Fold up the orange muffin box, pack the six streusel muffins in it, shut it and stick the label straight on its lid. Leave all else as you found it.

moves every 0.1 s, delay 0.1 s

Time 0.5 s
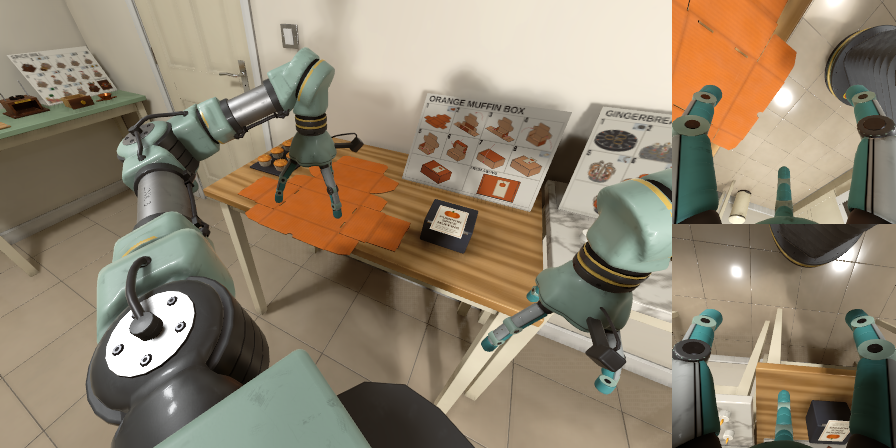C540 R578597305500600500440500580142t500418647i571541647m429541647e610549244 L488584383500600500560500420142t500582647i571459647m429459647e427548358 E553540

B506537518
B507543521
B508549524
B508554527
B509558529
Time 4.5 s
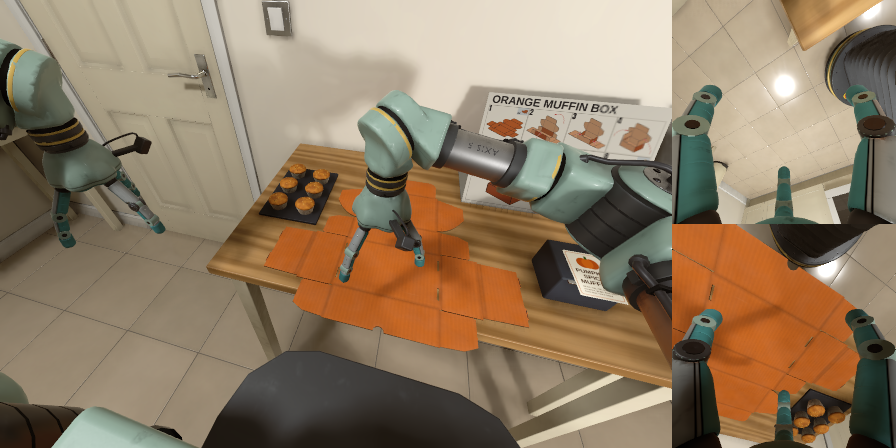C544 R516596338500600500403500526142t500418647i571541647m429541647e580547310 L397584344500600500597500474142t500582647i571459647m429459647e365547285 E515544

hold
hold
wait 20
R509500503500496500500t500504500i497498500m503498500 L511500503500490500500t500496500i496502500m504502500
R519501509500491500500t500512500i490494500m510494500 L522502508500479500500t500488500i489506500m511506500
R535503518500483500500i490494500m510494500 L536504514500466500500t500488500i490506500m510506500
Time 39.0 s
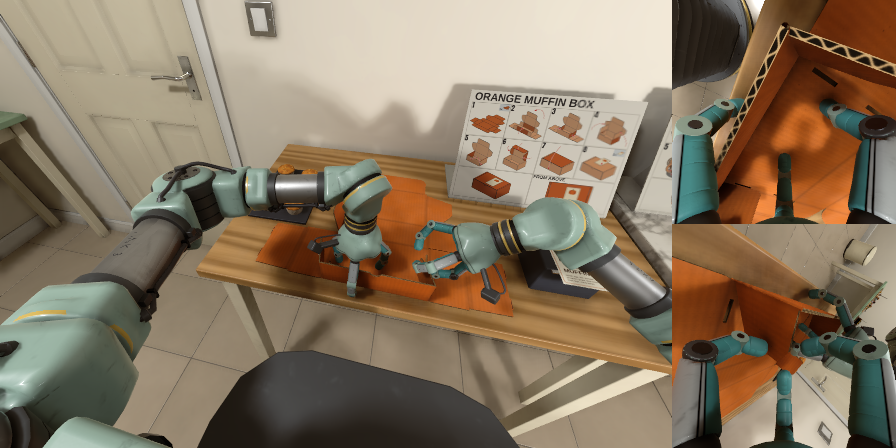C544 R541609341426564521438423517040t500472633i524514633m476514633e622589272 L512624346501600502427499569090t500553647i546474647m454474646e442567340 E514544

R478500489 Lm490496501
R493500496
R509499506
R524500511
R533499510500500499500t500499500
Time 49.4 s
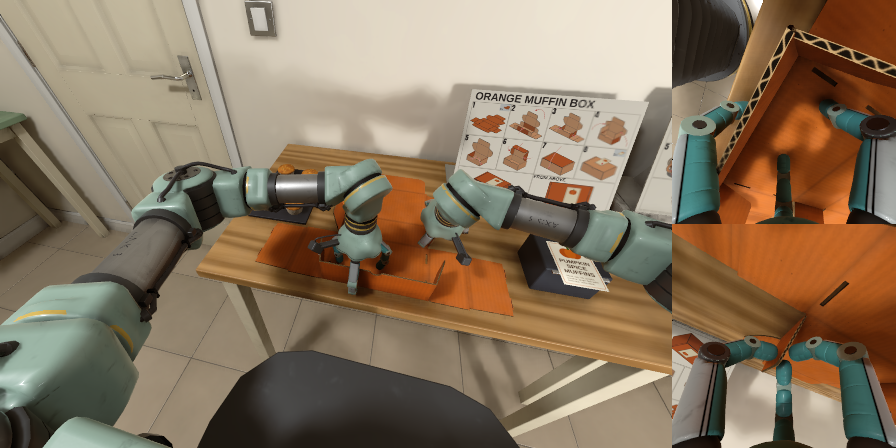C544 R561615371515583554404500527010t500485633i512506633m491505633e607562297 L512624346501600502427500568087t500553646i541476646m453473646e442567340 E514544

Rt500505499i495497499m505497499 Lm501501501
Rt500500499i496497500m500500499 Li501499501
Ri496497500
Rt500502498i499499499m502498498 Lt500501500
Rt500506497i496497496m507496496 Li501500500m500500501
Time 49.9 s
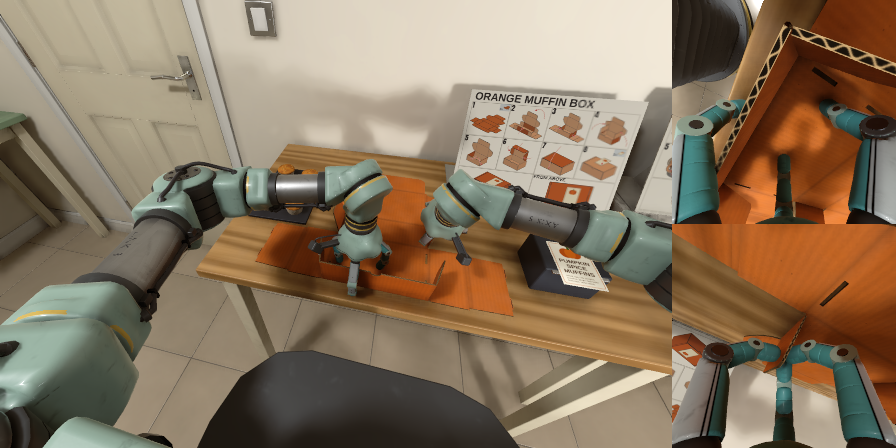C544 R560615371515583554404500527004t500487633i507505633m493504633e607562297 L512624346501600502427499569089t500553646i544475647m453473646e442567340 E514544

Rt500509495i493495493m511494493
Rt500510494i490493491m512493491
R498500503500499500500
R497500505m510492491
R497500506
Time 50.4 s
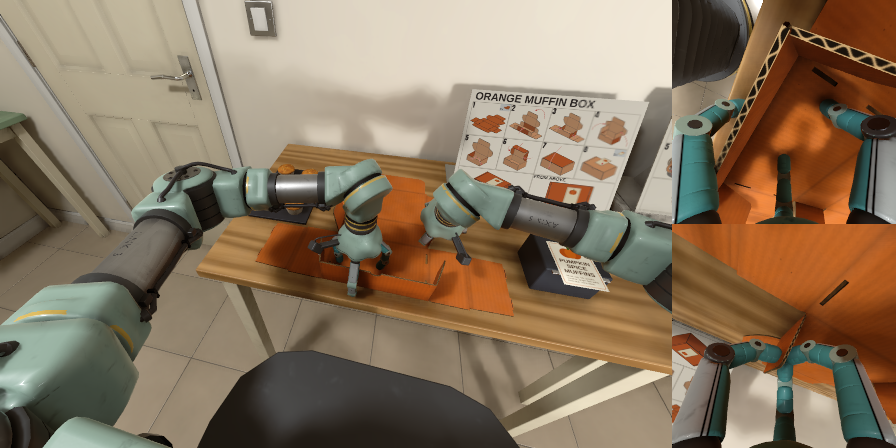C544 R560615371514583554403500526001t500489633i507505632m495504632e607562297 L512624346501600502427500569090t500553646i545474646m453473646e442567340 E514544

R499500505500499500500
hold
hold
hold
R500498498
R498496493
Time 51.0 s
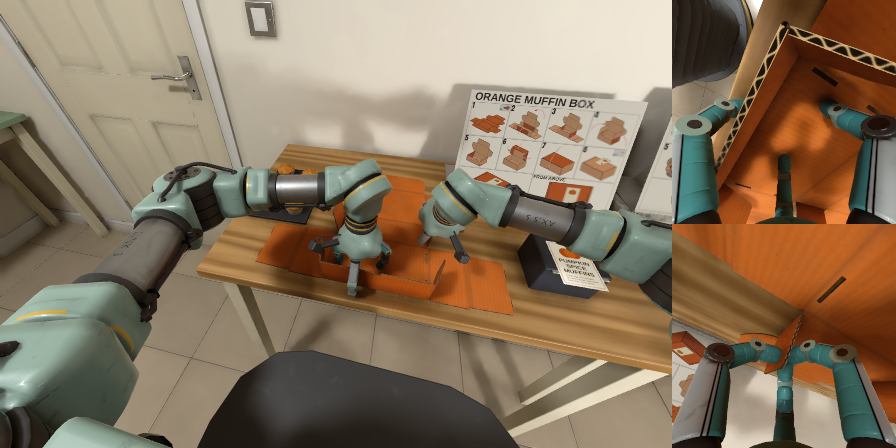C544 R559615372514583554403499525001t500489632i507504632m495504632e607562298 L512624346501600502427500569090t500553646i545474646m453473646e442567340 E514544

R496495488m510493492
R495494483
R494496480
R494497478
R493500477
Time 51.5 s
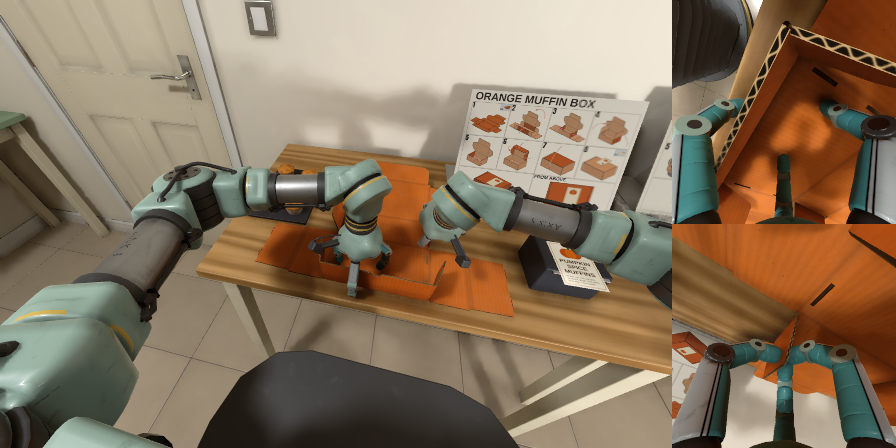C544 R558614368514583555403499525001t500489633i506504632m495504632e608561296 L512624346501600502427500569090t500553646i545474646m454472646e442567340 E514544

R493502476
R493505476
R493508477
R494511478e501500499
R494514480e500499500
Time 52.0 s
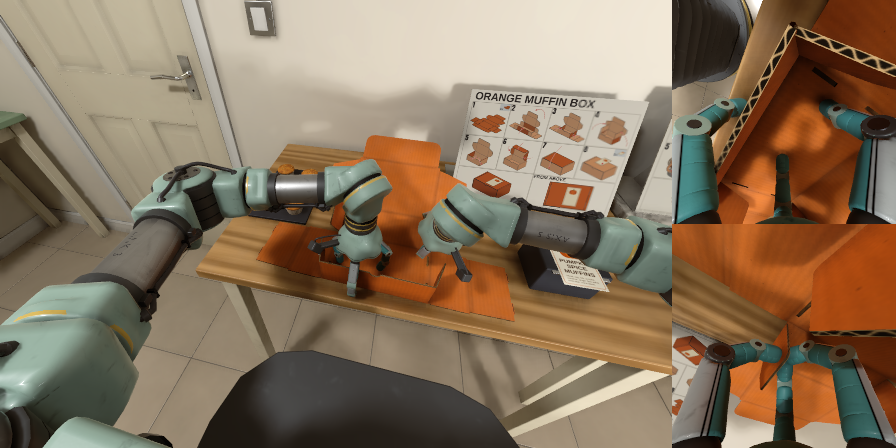C544 R556615360514582555403499525000t500489633i506504632m495504632e610561295 L512624346501600502428500569090t500552646i546475646m455471646e442567340 E514544

R495516482e501496500
R496516485e499497501
R497515488e499498501
R498514491e498496502
R498512493
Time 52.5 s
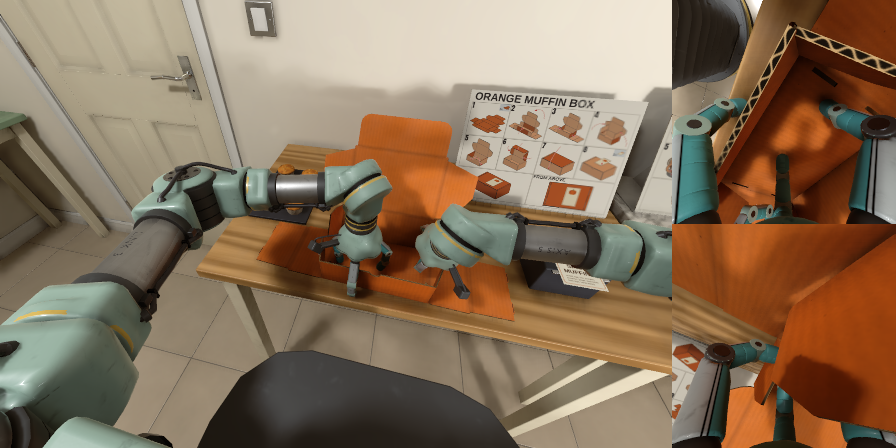C544 R555619355514582555403499525000t500489632i506504632m495504632e610560295 L512624346501600502428500569090t500552646i546475646m454471646e442567340 E514544

R498511495
hold
R499506498
hold
hold
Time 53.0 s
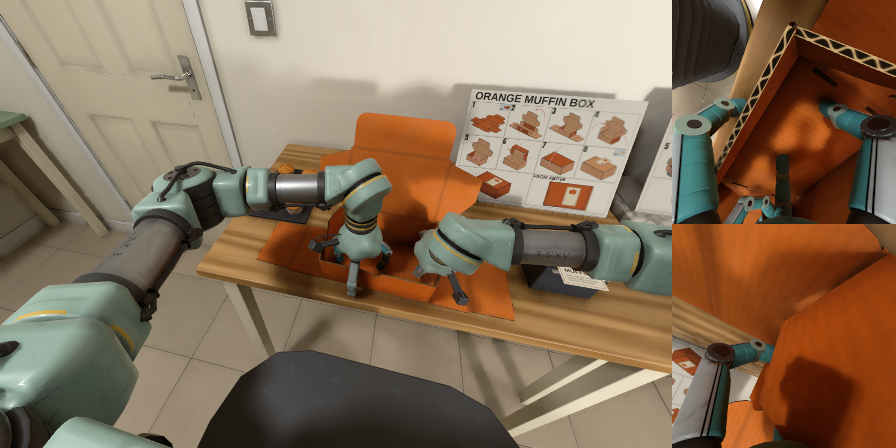C544 R554621353514582555403499525000t500489632i506504632m495504632e610559296 L512624346501600502428500569090t500552646i546475646m454471646e442567340 E514544

R500510499i491494492m510493492e497500502
R500514499t500507496i492495493m509494493e497501502
R500518500t500506496i493495493m508494493e495503503
R500520501t500506497i493495494m508494494e495505503
R501517501m507494494
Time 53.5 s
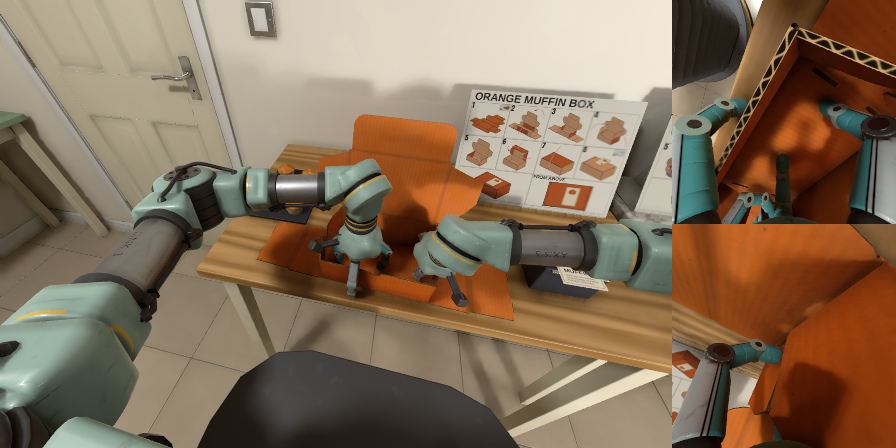C544 R554623353514583554403499525001t500489631i506505632m495504632e609558297 L512624347501600502428500569090t500552646i546475646m454472646e442568340 E514544

R501513502i493495495m507494495
hold
hold
hold
hold
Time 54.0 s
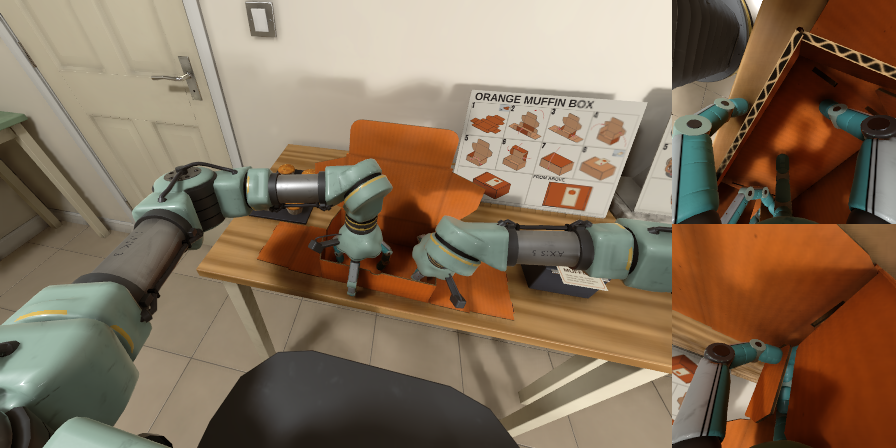C544 R554624353513584553403499525001t500489631i507505632m495504632e609557297 L513624347501600502428500569090t500552646i546475646m454471646e442568341 E514544

Ri494495495 L499497498
Rm506495495 L500480498499500501500i500499501
L499459500500500500500i501499501
L498439503i501498500
Rt500505498 L494431505
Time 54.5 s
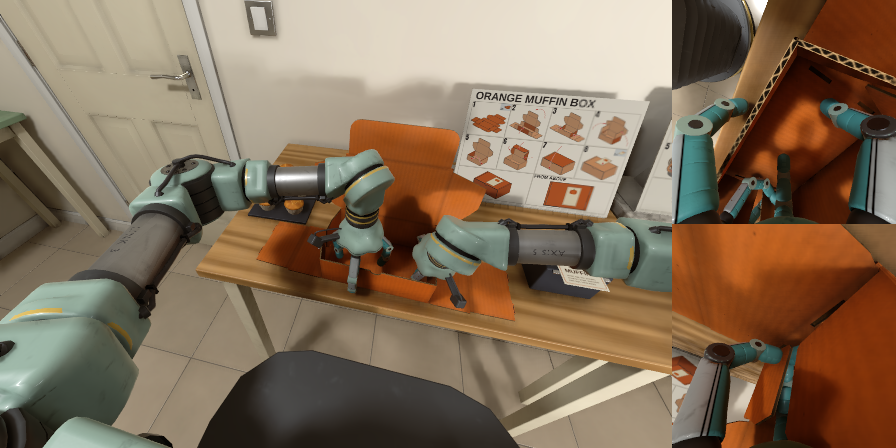C544 R554624352513585552403499525001t500489631i507505632m496504631e609557296 L512618346501600502428500569092t500554646i546474647m453473647e442564340 E514544

L493434506
L494452505
hold
hold
hold
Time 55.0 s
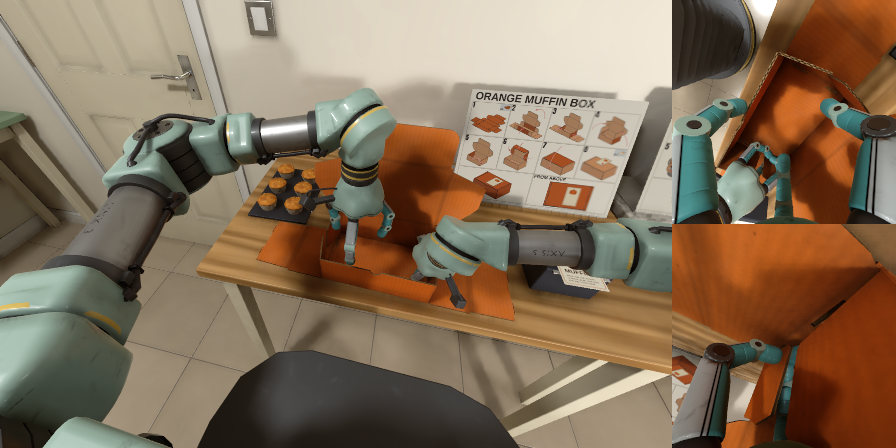C544 R554624353513584552403499525001t500489632i507505632m496504631e609557296 L510598348502600502428500569092t500554646i546473647m453473647e441549341 E514544

hold
hold
L487499505499496499500t500491500i493505500m507504500
L472499511498492498500t500488497i490506497m510506498
L452498519497486496500t500488496i490506496m510506497
L438498524496483494500t500490492i490506491m510506491
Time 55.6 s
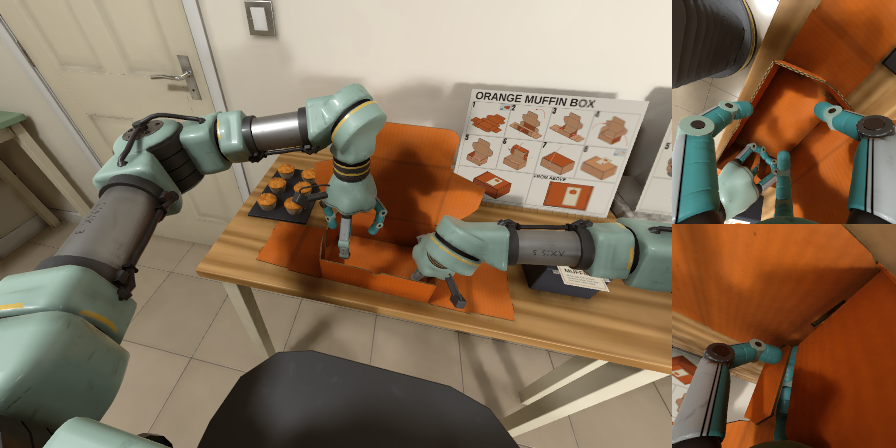C544 R554624352513584552403499525001t500489632i507505632m496504631e609557296 L504597350503600501423502564071t500542644i538478644m462478645e434550340 E514544

L429499528495480493500t500488489i488507488m512507487
L426502530495479493500t500488491i490506491m510506490
L427511532495479494500t500494498i500500501m500500501
L430520532495480494500t500500502i498501501m502501502
L435533532496482495500t500505502i498501498m502501498
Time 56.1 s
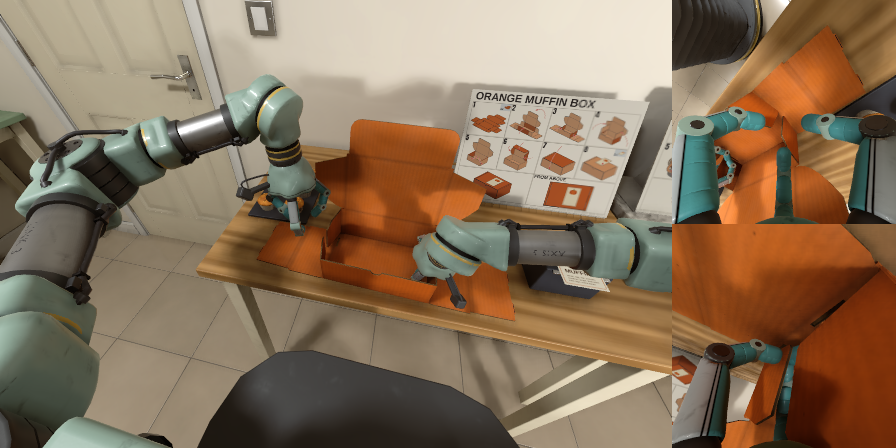C544 R554624352513584552403499525001t500489632i507505632m496504631e609557296 L480599361512599496411512543047t500529635i528484636m472483636e413553334 E514544

L443542530497484495500t500503497i498501496m502501495
L457548523498488497500t500498496
L472548516499492498500t500495497i499501499m501501499
L486543508
L494534503t500501501i498502499m502501499
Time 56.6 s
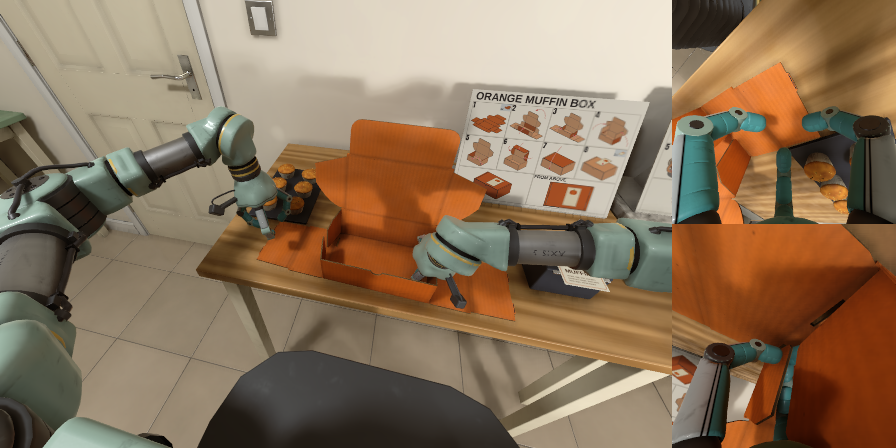C544 R554624352513584552403499525001t500489632i507505632m496504631e610557296 L461617371518598495405519526042t500529632i525486633m475485633e399564326 E514544

L498522501500499500500t500499500i499500500m501501500
hold
hold
hold
hold
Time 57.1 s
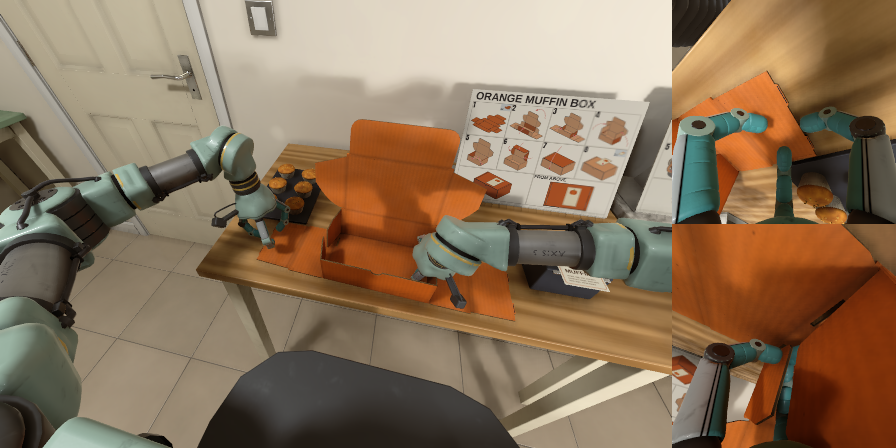C544 R554624353513584552403499525001t500489632i507505632m496504631e610557296 L460623371518598495405519525040t500528633i524486633m476486632e399567325 E514544

hold
hold
L502499499
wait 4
L503505502500501500500
L504511504500502500500
L504514504
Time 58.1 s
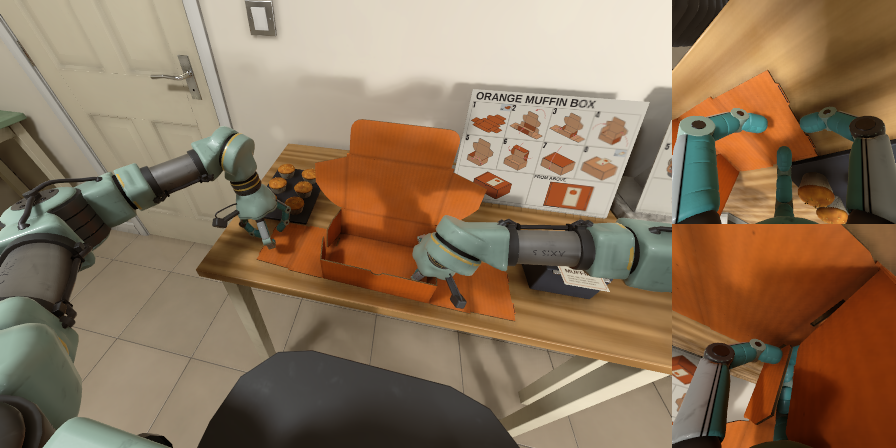C544 R554624353513584552403499525001t500489632i507505632m496504631e609557296 L461624371519598495405519526040t500528633i524486633m476486632e400568325 E514544

L503512502
L505507500
L508503498
L510501497t500501501
L510500497
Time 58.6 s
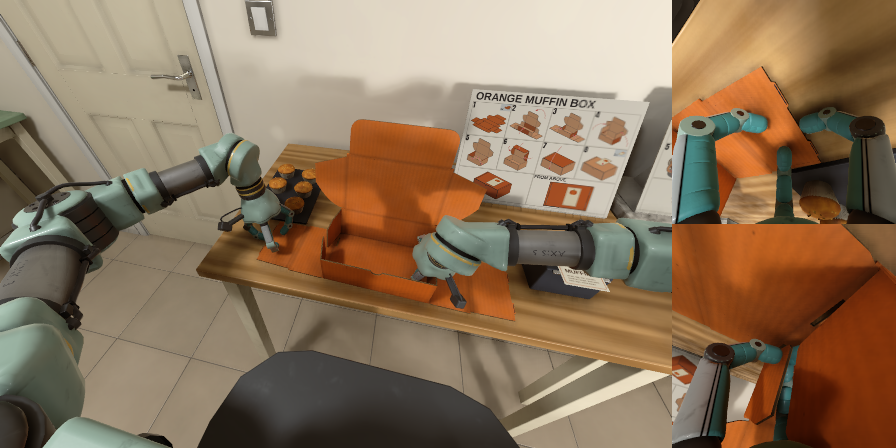C544 R554624353513584552403499525001t500489632i507505632m496504631e609557296 L463627372518598495406519527040t500527632i524486633m476486632e402569326 E514544

L508498498500501500500
L506496498
hold
L503497499t500498500
Lt500497499
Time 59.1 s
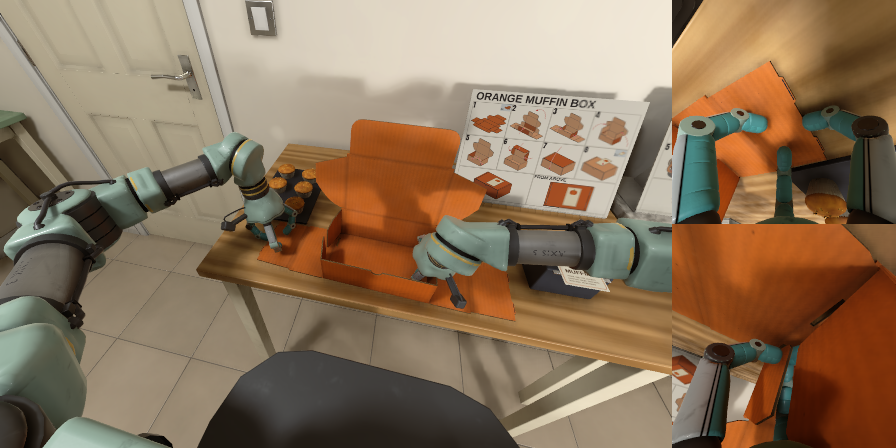C544 R554624352513584552403499525001t500489632i507505632m496504631e610557296 L464626371518598495406519527042t500531634i524486633m476486632e402569326 E514544

Lt500496499
Lt500495498
L503498499
Lt500495498
L503494499499500498500t500494498
L504490499499500496500t500494497
L505484498497500492500t500493497
L507480498496500488500
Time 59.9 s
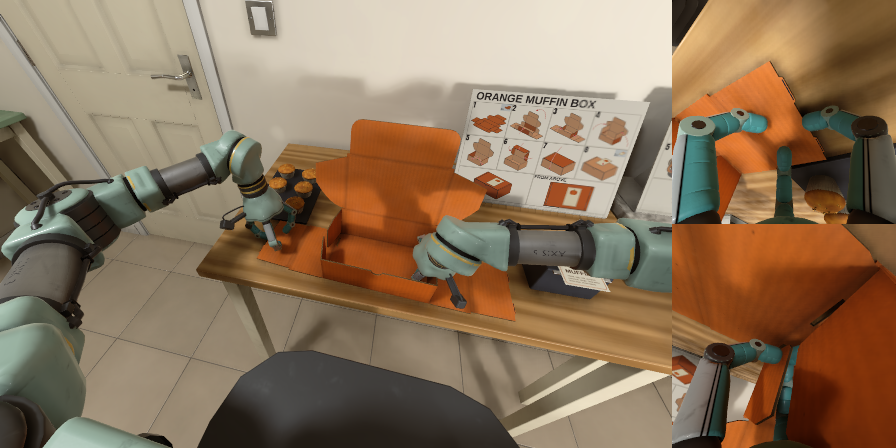C544 R554624352513584552403499525001t500489632i507505632m496504631e610557296 L464625371520598494406521527042t500530634i524486633m476486632e402569326 E514544

L510476497495500483500
L513473496494501479500t500492496
L518471494494501477500t500491496
L523472492494501478500
L523478493494500480500t500502501
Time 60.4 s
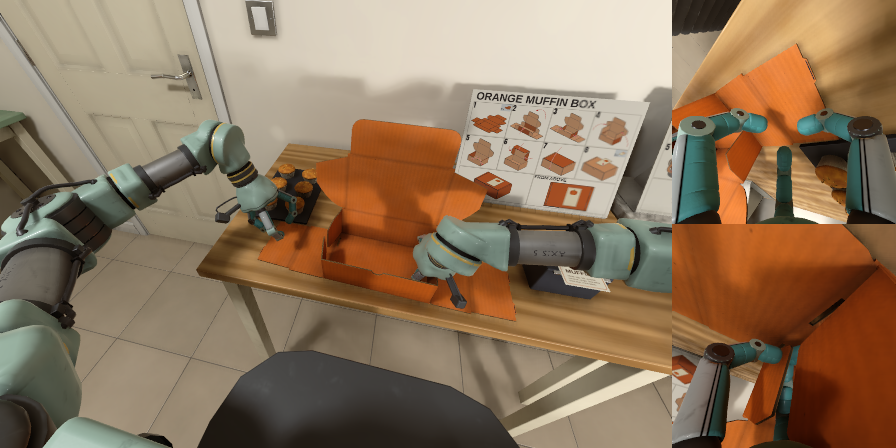C544 R554624353513584552403499525001t500489632i507505632m495504631e610557296 L469614370544589487415546525036t500523630i524486633m476486632e399570324 E514544

L524486493495500482500t500505502
L522503493t500505502
L519519494499500496500
L518532495502500507500t500501501
L519536495504500515500
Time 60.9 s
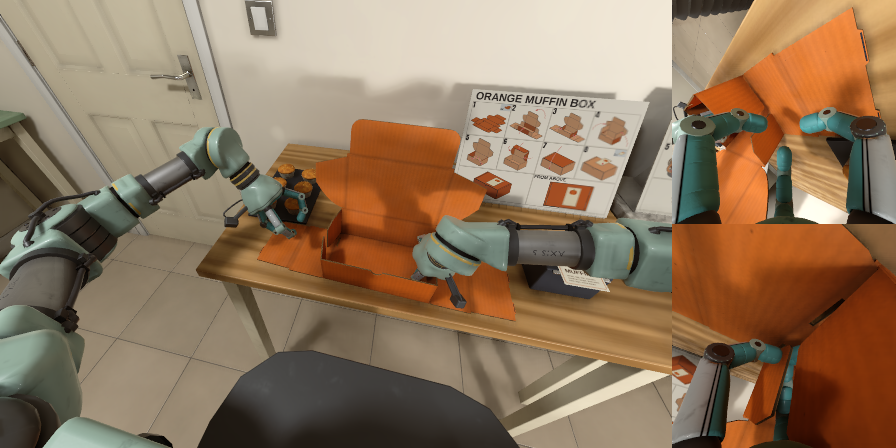C544 R554624353513584552403499525001t500489632i507505632m495504631e610557296 L476614368557581484422559523040t500528632i524486633m476486632e399574323 E514544

L515527496504500514500
hold
hold
hold
L501502499
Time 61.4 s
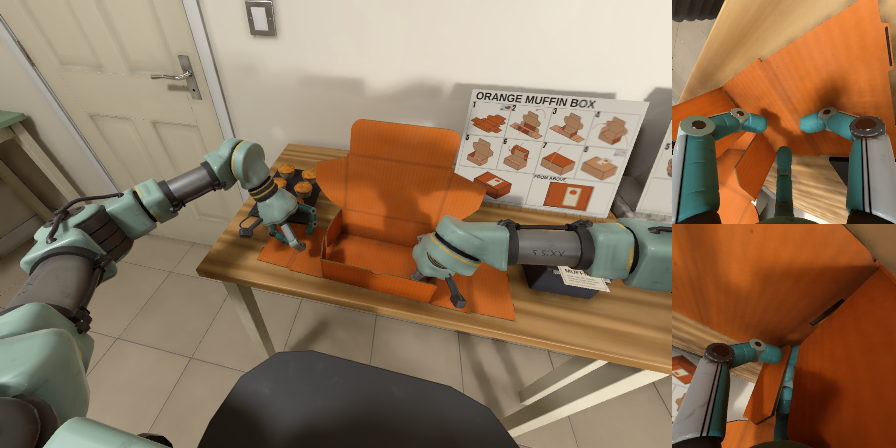C544 R554624353513584552403499525001t500489632i507505632m495504631e609557296 L480622367545588487415547525040t500527632i524486633m476486632e404576326 E514544

L501501499500500500500
Lt500501500
L501501499
L500500499
L496491500
L489482502500500502500t500501501
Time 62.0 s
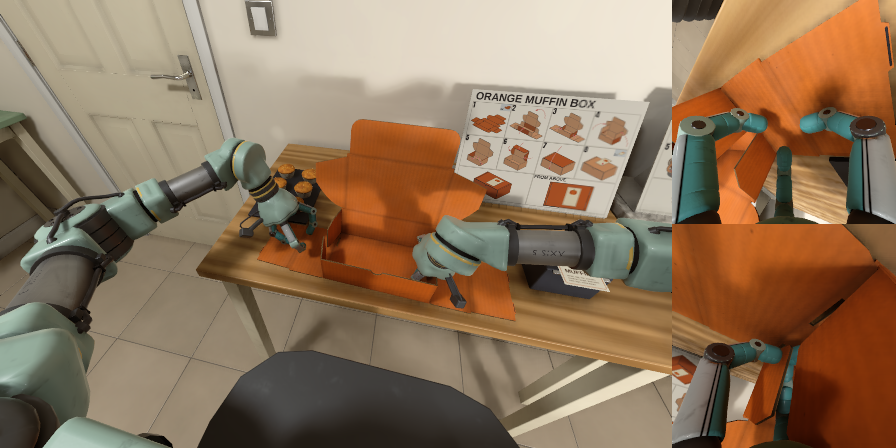C544 R554624353513584552403499525001t500489632i507505632m495504631e609557296 L480622367545589487415546525040t500527632i524486633m476486632e404576326 E514544

L473479508503500510500
L458484512505500519500
L453496513506500523500
L457506512506500522500
L470514508504500516500
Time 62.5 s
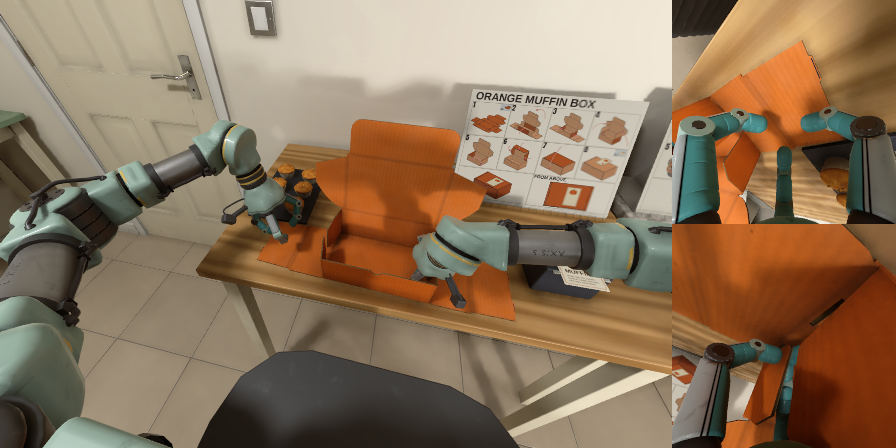C544 R554624353513584552403499525001t500489632i507505632m495504631e609557296 L466618371526596492408527527040t500529633i524486633m476486632e401567326 E514544

L484517505
L494514502
hold
hold
hold
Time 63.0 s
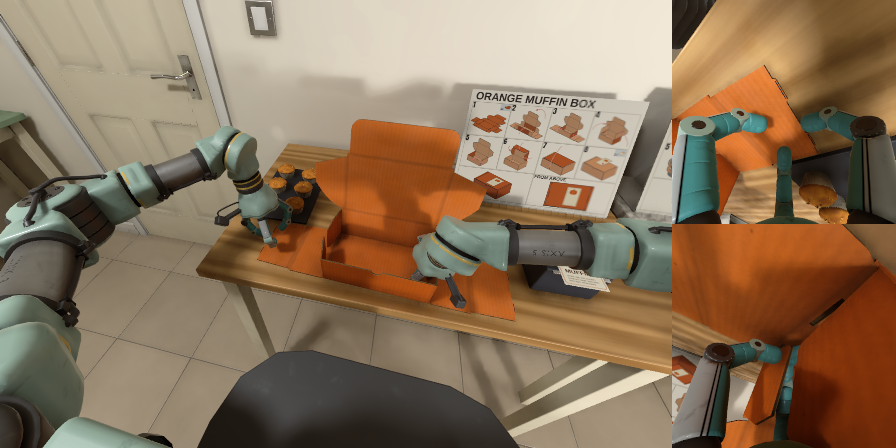C544 R554624353513584552403499525001t500489632i507505632m495504631e609557296 L461623372518598494406519528040t500529633i524486633m476486632e401567326 E514544

hold
L500504500
L500508500501500500500
L500510500
L501509500
L504506499
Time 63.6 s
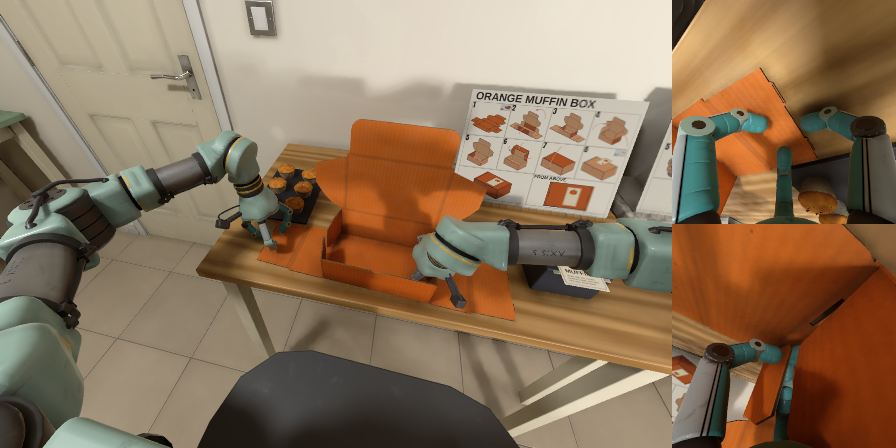C544 R554624353513584552403499525001t500489632i507505632m495504631e609557296 L461626372518598495406519528040t500529633i524486633m476486632e401568326 E514544

L508503497
L511501496
L511501496
L508498497
L505496498
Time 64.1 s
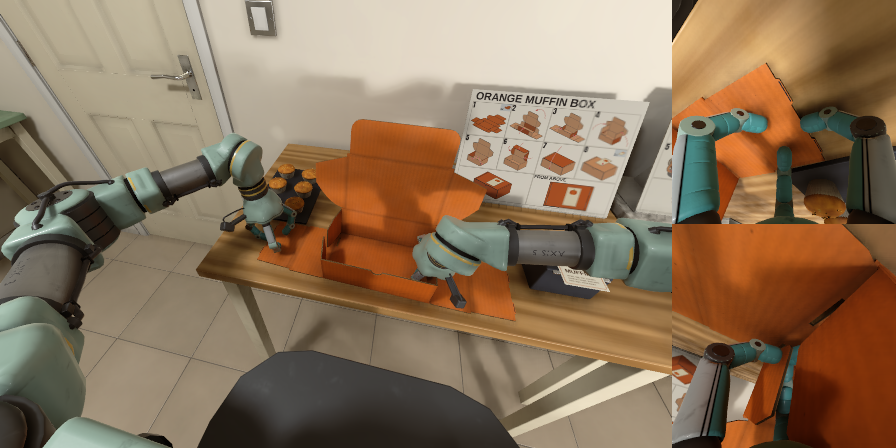C544 R554624353513584552403499525001t500489632i507505632m495504631e609557296 L463627372518598496406519528041t500529633i524486633m476486632e402569326 E514544

L504496498t500499500
Lt500498499
Lt500497499
Lt500496499
Lt500495498
hold
Lt500494498
L503501499t500494498
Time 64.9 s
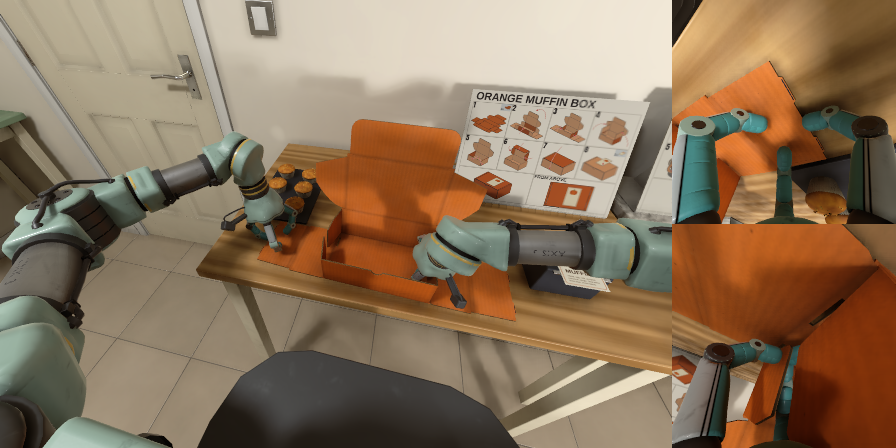C544 R554624352513584552403499525001t500489632i507505632m495504631e610557296 L464626371518598495406519528042t500530634i524486633m476486632e402569326 E514544

L504503499
L505504498t500494497
L506502498t500494497
L506499498t500494497
L506495498t500493498
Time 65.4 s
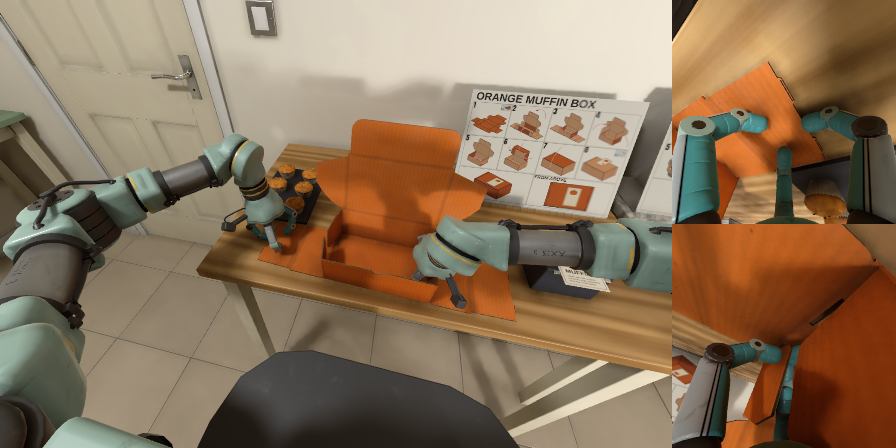C544 R554624353513584552403499525001t500489632i507505632m495504631e610557296 L464627372518598496406518527041t500530632i524486633m476486632e403569326 E514544

L506491498499500498500
L505489498498500496500
L505490498
Lt500491496
hold
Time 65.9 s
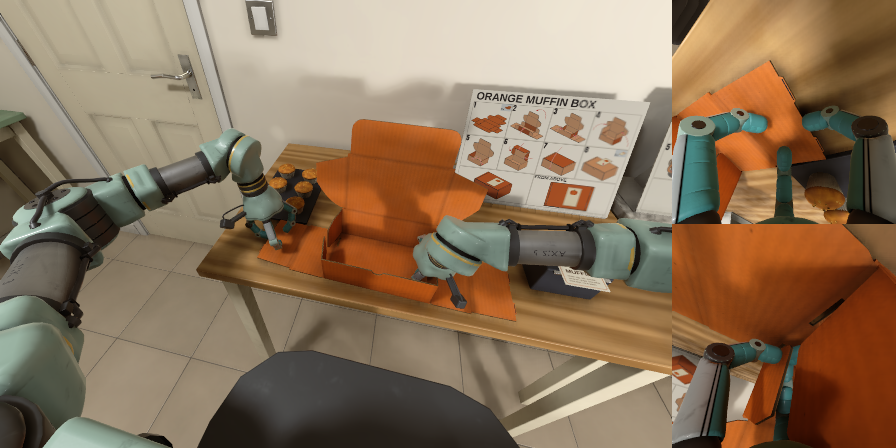C544 R554624352513584552403499525001t500489632i507505632m495504631e610557296 L464624372521598494406521527042t500530634i524486633m476486632e402568326 E514544

Lt500490496
L505498498500501499500
Lt500489496
L506497497t500489495
L506492497498501495500
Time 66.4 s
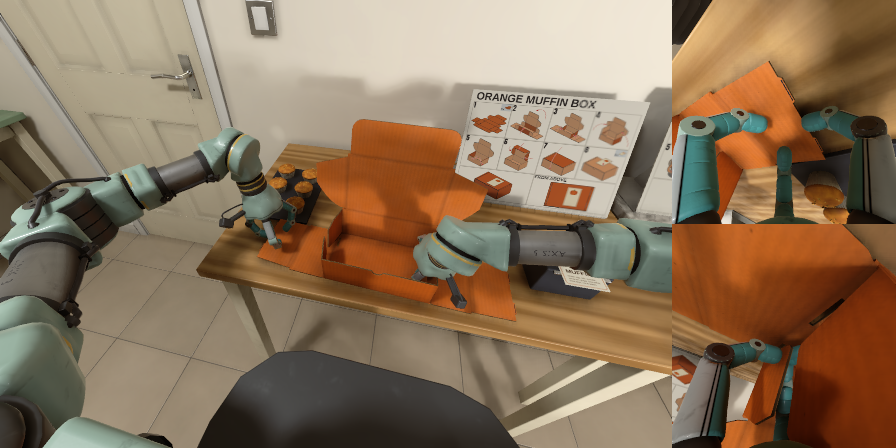C544 R554624352513584552403499525001t500489632i507505632m495504631e610557296 L464624372521598495406522527041t500529633i524486633m476486632e402568326 E514544

L507486497497500490500
L510479496495500483500
L514474495494500479500t500490496
L519472494493501477500t500490496
Rt500506497 L519472495494500479500t500502501
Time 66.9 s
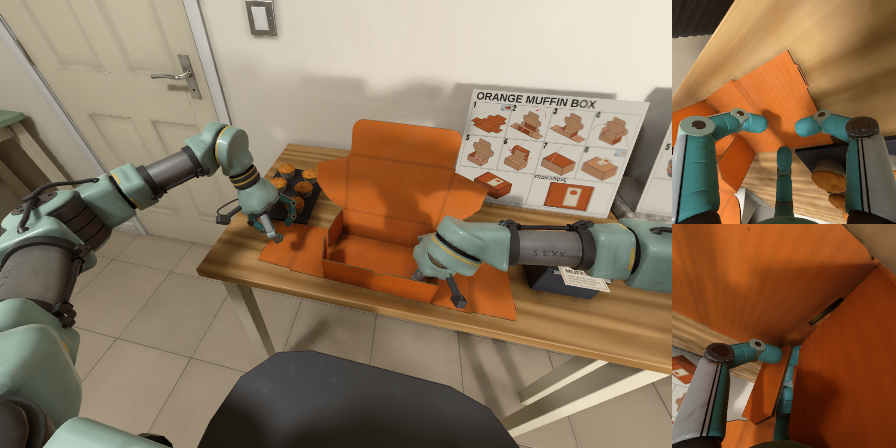C544 R554624353513584552403499525001t500489632i507505632m495504631e610557296 L467617370537592490411538526035t500520629i524486633m476486632e399568324 E514544

L521478494494500480500t500507503
L523486493495500482500t500508504
L522503493
L520519494499500496500
L519532494502500507500t500501500
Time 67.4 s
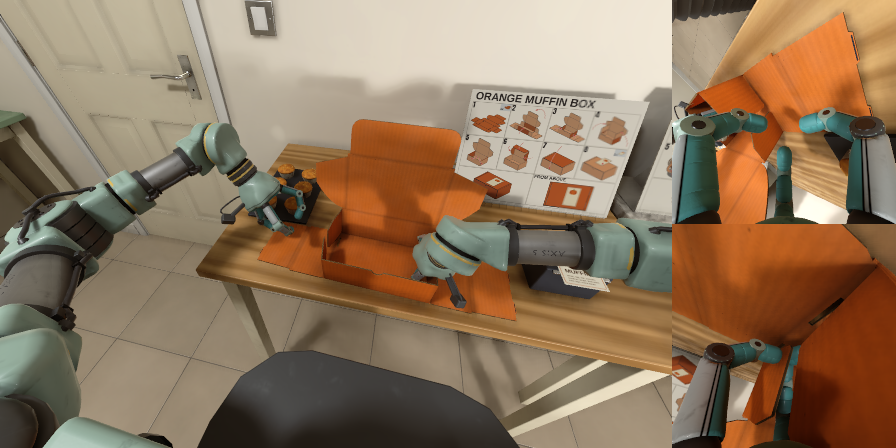C544 R554624353513584552403499525001t500489632i507505632m495504631e610557296 L476613368557581484423559522040t500527633i524486633m476486632e399574323 E514544

L519536495504500515500e519512508
L514527496505500514500
L509516498
hold
L501502499
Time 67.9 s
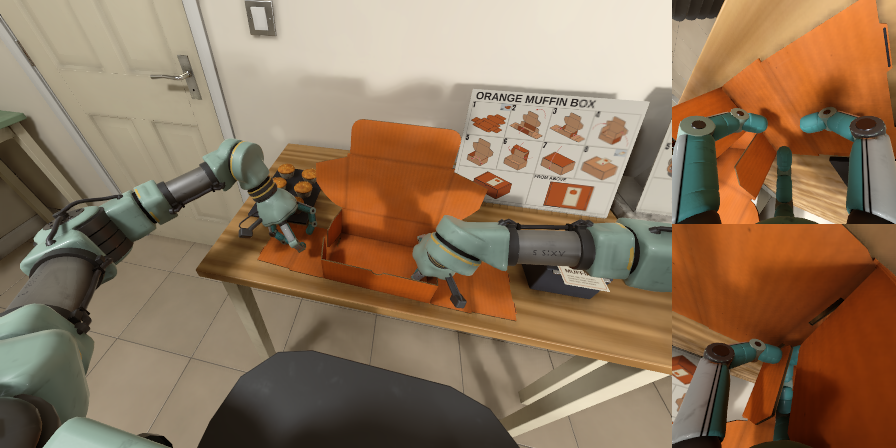C544 R554624353513584552403499525001t500489632i507505632m495504631e609557296 L480622367545588488415547525040t500527632i524486633m476486632e403577325 E514544

hold
hold
L496491501499500500500t500501501
L489482503500500502500
L473479508502500510500
L458484512505500519500
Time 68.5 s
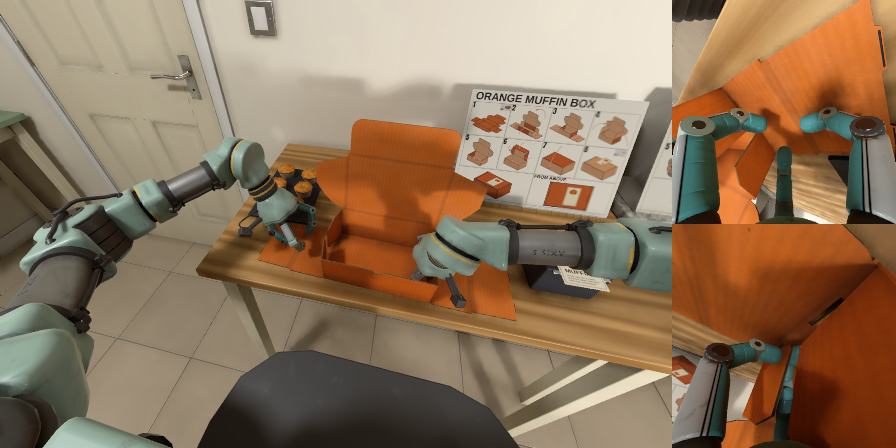C544 R554624353513584552403499525001t500489632i507505632m495504631e609557296 L478620367544589488415546525040t500528633i524486633m476486632e403574325 E514544

L453495513506500523500
L457505512506500522500
L471514508504500516500
L484518504
L494519502
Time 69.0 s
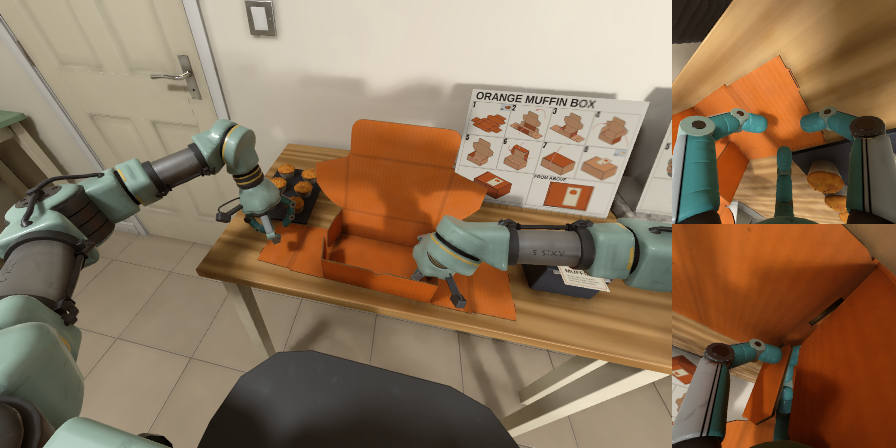C544 R554624353513584552403499525001t500489632i507505632m495504631e609557296 L462620372520598494406521527040t500528633i524486633m476486632e401566326 E514544

L498517500
L500514500
L501510499
L505506498
L508503498
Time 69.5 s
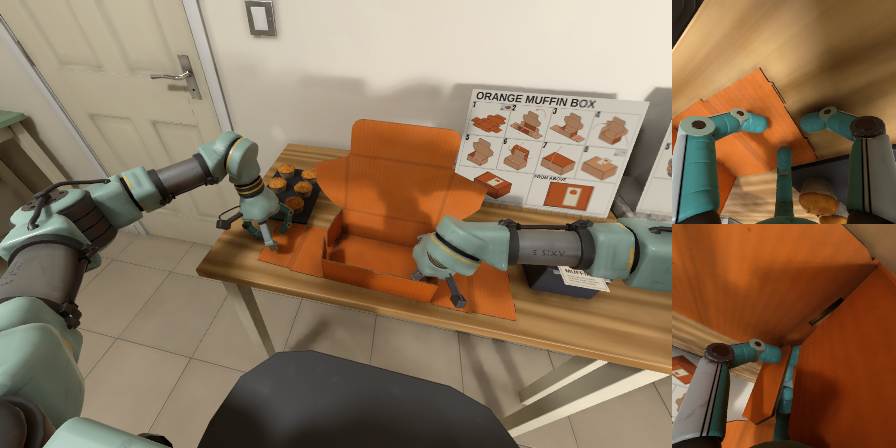C544 R554624353513584552403499525001t500489632i507505632m495504631e609557296 L461626372518598494406519527040t500528633i524486633m476486632e401569326 E514544

L511501497
L511501496
L509498497500500500500
L506495498500500499500
L505491498499500496500
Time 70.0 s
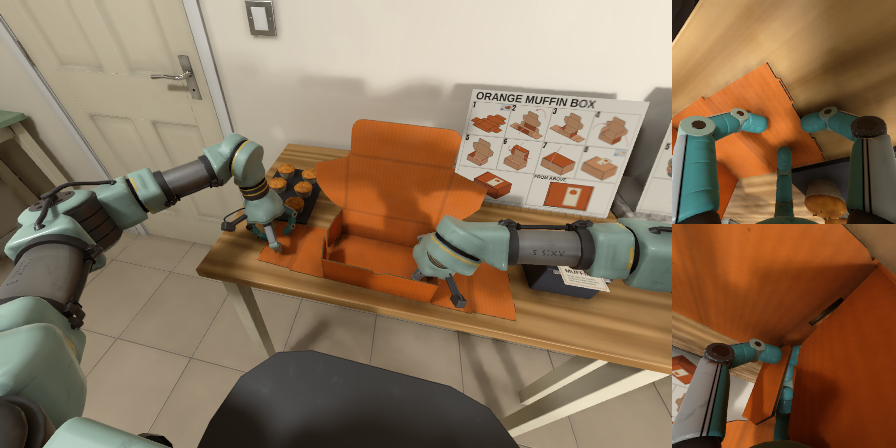C544 R554624353513584552403499525001t500489632i507505632m495504631e610557296 L464626372518598495406518527041t500530633i524486633m476486632e402569327 E514544

L503487498498500492500t500498500
L502482499496500486500t500496499
L502480499495500481500t500495498
L502483499495500484500t500494497
Lt500494497
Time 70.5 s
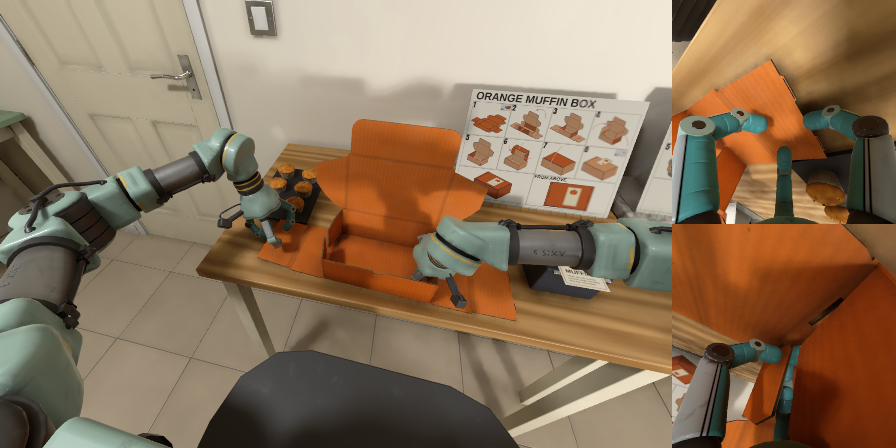C544 R554624353513584552403499525001t500489632i507505632m495504631e610557296 L464621371531595492409532526042t500531634i524486633m476486632e399570324 E514544

Lt500493497
hold
Lt500493498
hold
hold
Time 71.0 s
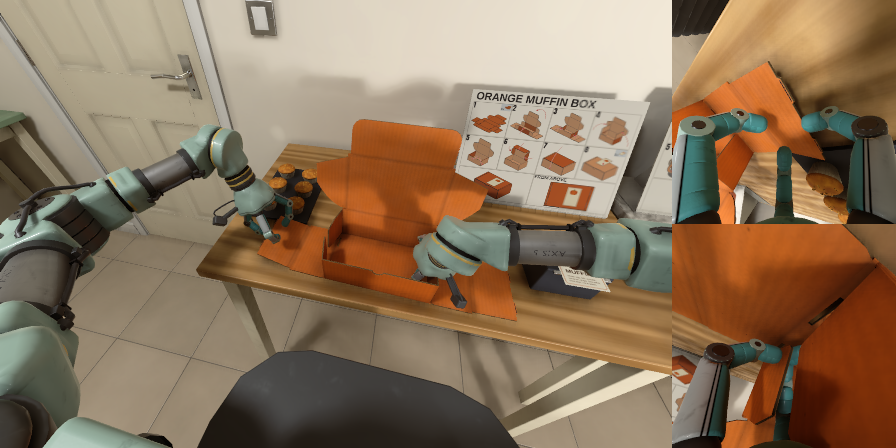C544 R554624353513584552403499525001t500489632i507505632m495504631e610557296 L464620371537593490411538525041t500529632i524486633m476486632e398570323 E514544

hold
L506492497498501492500
L508484497496501486500t500494499
L512476496494501480500
L515473495494500478500
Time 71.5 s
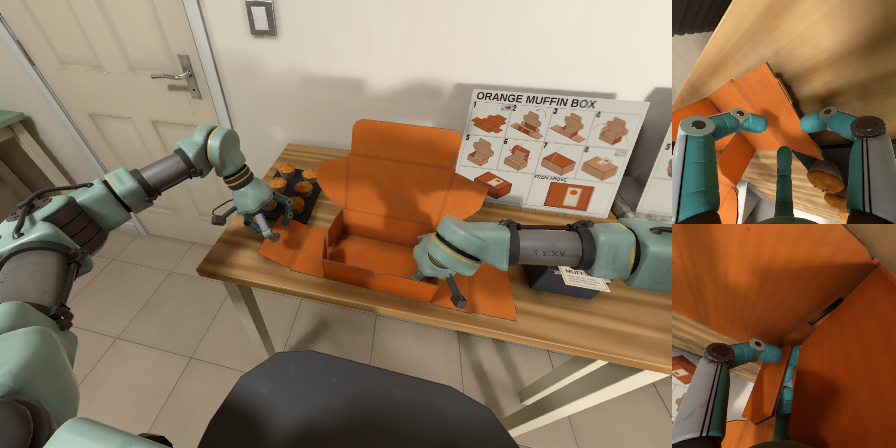C544 R554624353513584552403499525001t500489632i507505632m495504631e610557296 L465618371541590489413543525040t500528632i524486633m476486632e398570323 E514544

L518474494494500478500
L519476494494500480500t500497500
L515484495495501486500t500500501
L510490497497501491500t500501502
Lt500502502
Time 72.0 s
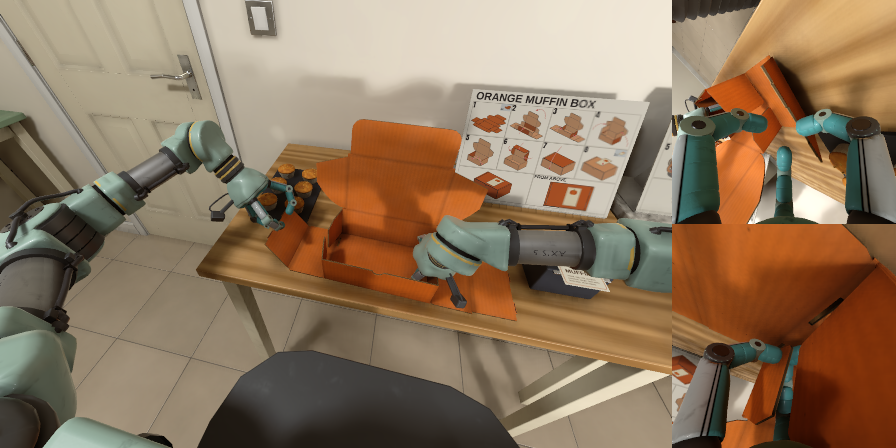C544 R554624353513584552403499525001t500489632i507505632m495504631e610557296 L471608370564575482428566521037t500523631i524486633m476486632e396573321 E514544

Lt500503502
L503499499500500499500t500504502
hold
Lt500503502
Lt500503502
